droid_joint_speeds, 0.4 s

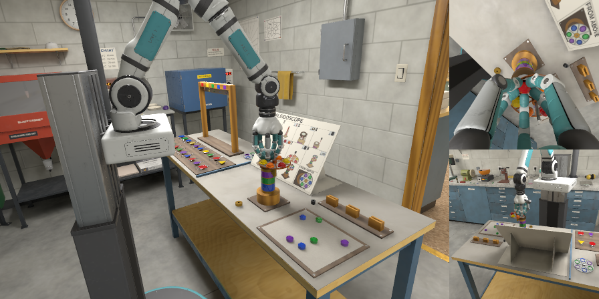R joints 4 25 121 0 34 73, 501 -33 187, -1 0 -100, 22 -97 0, 19, tips 0 -18 147, 18 -6 147, 11 14 148, -10 14 147, -16 -5 147. Torso joints 806. Base. Camera 121 -896 535, 23 92 -32, 96 -26 -6

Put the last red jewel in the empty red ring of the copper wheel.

[0.01, 0.00, 0.00, 0.03, -0.01, -0.02, 0.84, 0.000, -0.009, -0.002, 0.008, -0.003, -0.001, 0.006, 0.007, 0.000, -0.007, 0.006, -0.001, -0.005, -0.002, -0.001, 0.000, 0.000, 0.000, 0.000]
